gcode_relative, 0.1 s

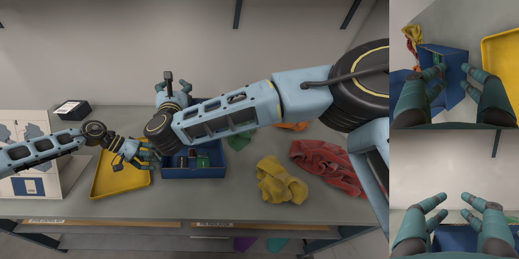R 578 64 1125, 100 2 0, 2 -100 0, 24, tips 18 -20 131, 19 20 131, -19 21 131, -19 -20 131. L 475 146 883, 1 -77 -64, 0 64 -77, 24, tips 18 20 131, 19 -20 131, -19 -20 131, -19 20 131. Base. Camera 137 2 1329, 76 0 -65, 0 -100 0

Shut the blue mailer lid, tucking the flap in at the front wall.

T1 G91 G1 X-6.3 Y0.0 Z-7.9 A0.0 B0.0 C0.0 S24.3
T2 G91 G1 X-0.3 Y0.0 Z0.2 A0.0 B0.0 C0.0 S9.4
